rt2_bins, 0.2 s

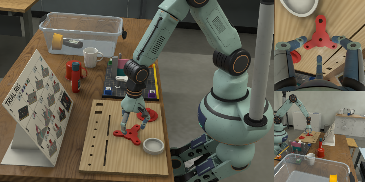R 371 191 58, 1 0 -100, 100 0 1, 76, tips 0 -46 146, 40 23 146, -40 23 146. Base. Camera 416 1236 862, -5 -85 -52, -100 0 8

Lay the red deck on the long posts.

0 128 133 124 128 128 128 118 128 128 128 128 128 128 128 128 128 128 128 128
